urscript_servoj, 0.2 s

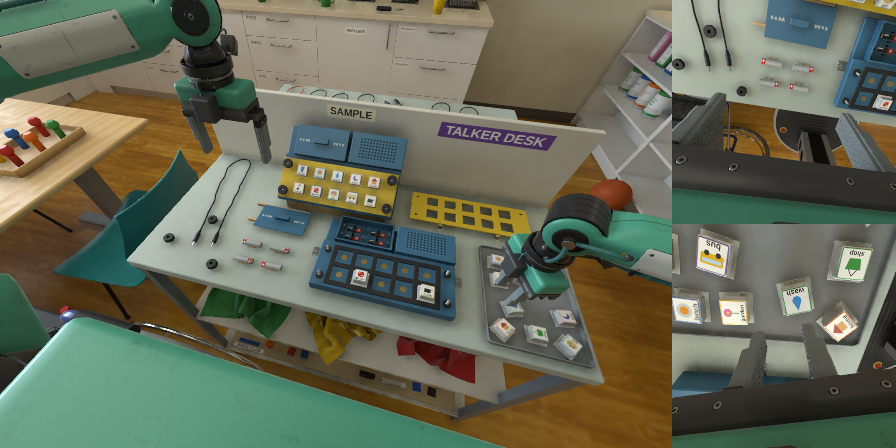R joints 89 57 -101 123 -97 80 -39, 471 -251 56, -1 0 -100, -96 -27 0, 36. L joints 117 61 -99 115 107 -97 53, 496 309 277, 0 0 -100, 0 -100 0, 110. Torso joints 582. Base. Camera 130 20 570, 63 17 -76, 26 -97 0
servoj([1.5496, 0.9992, -1.7704, 2.1395, -1.6959, 1.3930, -0.6893]) # right
rq_move(172) # right
servoj([2.0352, 1.0704, -1.7346, 2.0022, 1.8740, -1.7000, 0.9332]) # left
rq_move(0) # left
set_torso([0.582])
set_base([0.000, 0.000, 0.0000])

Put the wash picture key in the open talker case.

servoj([1.5483, 1.0262, -1.7720, 2.1472, -1.6984, 1.3918, -0.7170]) # right
servoj([2.0357, 1.0701, -1.7343, 2.0031, 1.8743, -1.7002, 0.9345]) # left
set_base([0.000, 0.000, 0.0002])
